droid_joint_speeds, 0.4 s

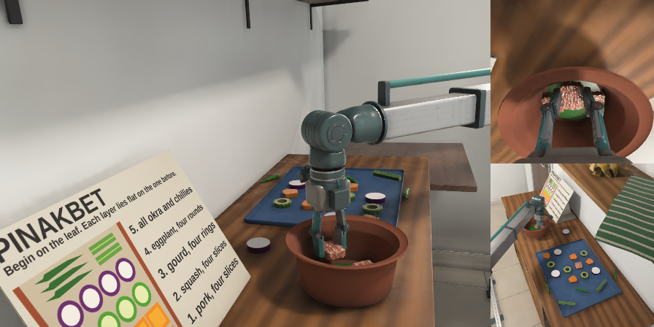R joints 38 90 218 218 0 -90 91, 754 -552 62, 0 0 -100, -77 64 0, 36. Torso joints 657. Base. Camera 1489 -303 447, -84 -48 -26, -48 87 -8

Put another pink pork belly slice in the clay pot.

[0.00, -0.06, 0.001, 0.001, 0.00, 0.06, 0.00, 0.64, 0.000, 0.000, 0.000, 0.000]
